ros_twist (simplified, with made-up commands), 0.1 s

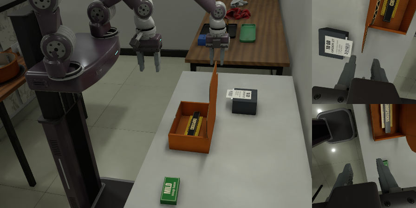R 344 -84 1170, 0 2 -100, 100 0 0, 50. L 565 208 1064, 0 -5 -100, -100 1 0, 33. Base. Camera 661 -1075 1666, -25 81 -53, 97 25 -8

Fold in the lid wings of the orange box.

right_twist: {linear: {x: 0.199, y: -0.079, z: -0.032}, angular: {x: 0.13, y: -0.01, z: -0.04}}
right_gripper: {position: 0.047}
left_twist: {linear: {x: 0.014, y: -0.027, z: -0.048}, angular: {x: -0.31, y: 0.01, z: -0.04}}
left_gripper: {position: 0.026}
cmd_vel: {linear: {x: 0.000, y: 0.000}, angular: {z: 0.00}}
